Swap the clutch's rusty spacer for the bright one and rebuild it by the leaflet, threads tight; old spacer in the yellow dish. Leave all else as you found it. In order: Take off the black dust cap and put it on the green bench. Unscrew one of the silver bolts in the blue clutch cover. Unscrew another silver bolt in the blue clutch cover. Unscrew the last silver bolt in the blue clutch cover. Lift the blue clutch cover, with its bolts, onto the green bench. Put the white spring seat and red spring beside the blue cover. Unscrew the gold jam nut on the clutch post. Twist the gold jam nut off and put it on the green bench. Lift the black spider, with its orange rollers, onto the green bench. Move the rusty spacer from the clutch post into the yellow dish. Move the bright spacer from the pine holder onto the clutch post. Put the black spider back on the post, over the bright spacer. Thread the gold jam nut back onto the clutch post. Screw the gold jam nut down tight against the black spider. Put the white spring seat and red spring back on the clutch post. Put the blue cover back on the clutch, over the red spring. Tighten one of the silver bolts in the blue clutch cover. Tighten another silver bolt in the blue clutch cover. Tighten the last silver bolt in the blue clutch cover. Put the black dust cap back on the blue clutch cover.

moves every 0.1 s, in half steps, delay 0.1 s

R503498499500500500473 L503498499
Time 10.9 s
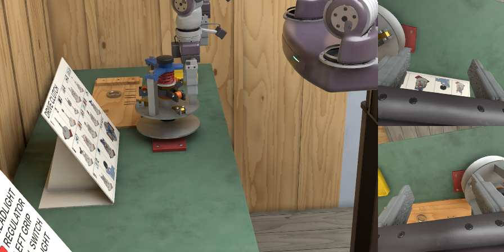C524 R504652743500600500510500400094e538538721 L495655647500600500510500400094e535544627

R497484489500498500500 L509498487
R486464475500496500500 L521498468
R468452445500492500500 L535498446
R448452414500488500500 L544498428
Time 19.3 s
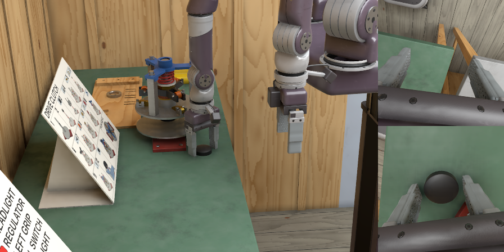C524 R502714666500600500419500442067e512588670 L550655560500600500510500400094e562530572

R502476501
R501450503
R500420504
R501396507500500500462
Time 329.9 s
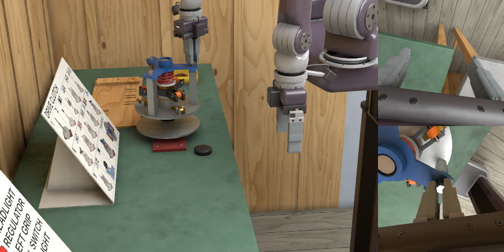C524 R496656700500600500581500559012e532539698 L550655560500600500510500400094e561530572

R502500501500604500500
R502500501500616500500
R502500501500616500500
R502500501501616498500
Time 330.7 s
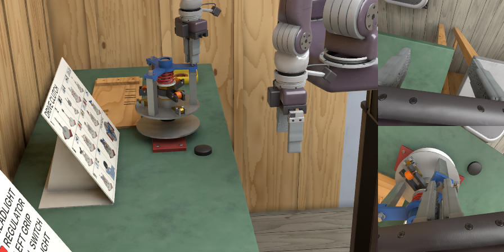C524 R496656700500600500559500419012e532539698 L550655560500600500510500400094e561530572

R502500501501618498500
R502500501500616500500
R502500501500618500500
R502500501500618500500
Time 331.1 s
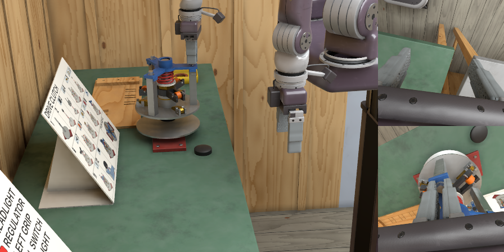C524 R496656700499600500476500403012e532539698 L550655560500600500510500400094e561530572

R502500501500618500500
R502500501500618500500
R504500502500618500500
R502500501500618500500
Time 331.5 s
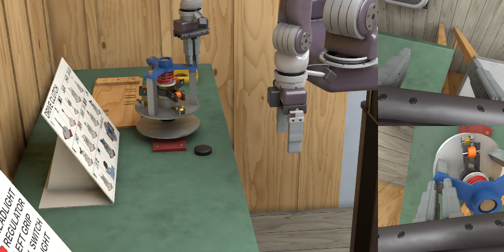C524 R496656700499600500410499456012e532539698 L550655560500600500510500400094e561530572

R502500501500618500500
R502500501500618500500
R502500501500618500500
R502500501500616500500
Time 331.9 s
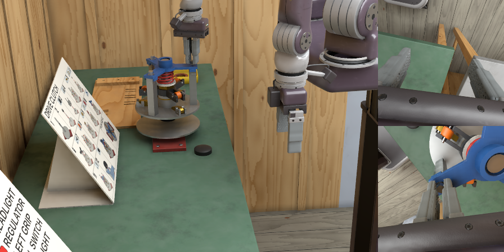C524 R496656700499600500409499541012e532539698 L550655560500600500510500400094e561530572

R502500501500618500500
R502500501501620498500
R502500501501592498500
R502500501500546500500
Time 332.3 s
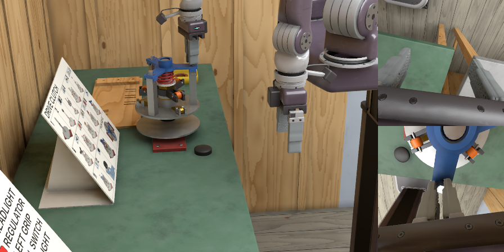C524 R496656700500600500471500596012e532539698 L550655560500600500510500400094e561530572

hold
hold
R502500501500498500511
hold
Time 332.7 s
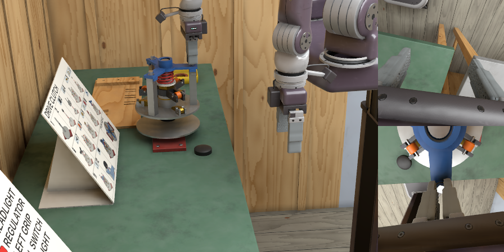C524 R496656700500600500482500598014e532539698 L550655560500600500510500400094e561530572

R502498501
hold
R502498501500492500500
R502498501499452502500
R502498501499408502500
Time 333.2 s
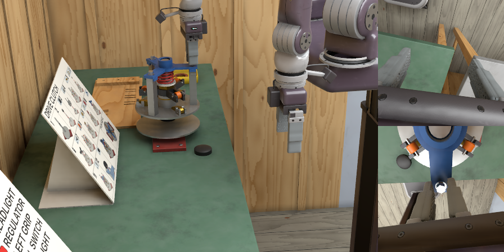C524 R496656700500600500475500597023e532539698 L550655560500600500510500400094e561530572

R503498499500388500500
R503500499500384500500
R502500501500382500500
R504498502500382500500
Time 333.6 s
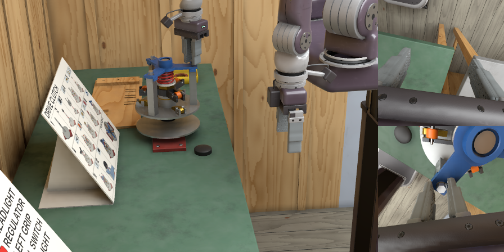C524 R496656700500600500418500557023e532539698 L550655560500600500510500400094e561530572

R502498501498382499500
R502498501497382501500
R502498501499382502500
R502498501500384500500
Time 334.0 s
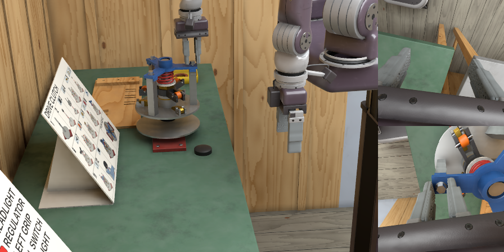C524 R496656700500600499404500473023e532539698 L550655560500600500510500400094e561530572

R502500501500384500500
R502500501500382500500
R502498501500382500500
R502498501499382502500
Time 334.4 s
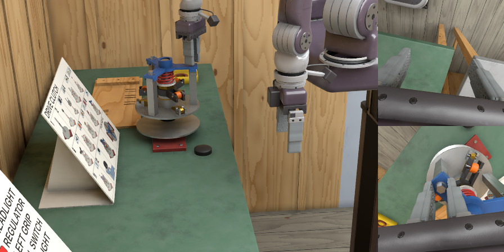C524 R496656700500600500458500409023e532539698 L550655560500600500510500400094e561530572

R502498501499384502500
R504498502500382500500
R502498501500382500500
R502500501500382500500
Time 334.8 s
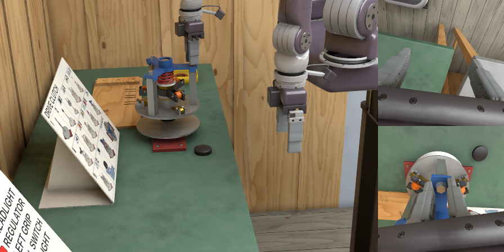C524 R496656700500600500543500409023e532539698 L550655560500600500510500400094e561530572

R502500501500382500500
R503498499499382502500
R503498499499382502500
R504498502499384502500
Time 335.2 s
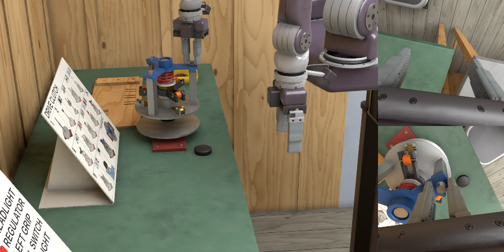C524 R496656700500600499597500475023e532539698 L550655560500600500510500400094e561530572

R502498501500382500500
R502498501502390501500
R502500501499430502500
R502500501499476502477
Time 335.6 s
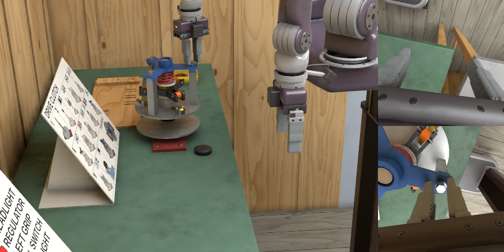C524 R496656700500600500583500556023e532539698 L550655560500600500510500400094e561530572

hold
R502498501500500500500
hold
R502498501500508500500
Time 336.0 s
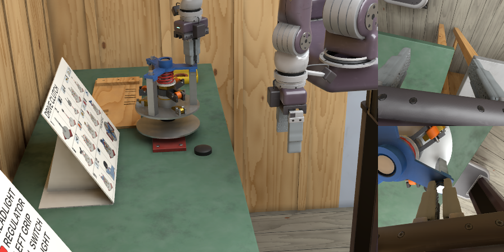C524 R496656700500600500576501565012e532539698 L550655560500600500510500400094e561530572

R502498501500550500500
R502498501500592500500
R502498501500614500500
R502498501501616498500
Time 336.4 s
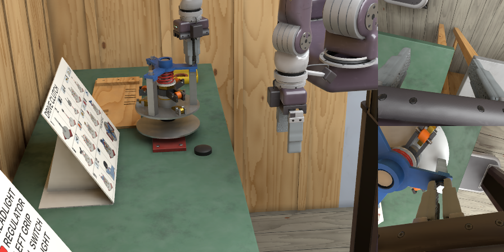C524 R496656700499600500594501535012e532539698 L550655560500600500510500400094e561530572

R504498502501618498500
R504498502500618500500
R504498502500618500500
R504498502501618498500
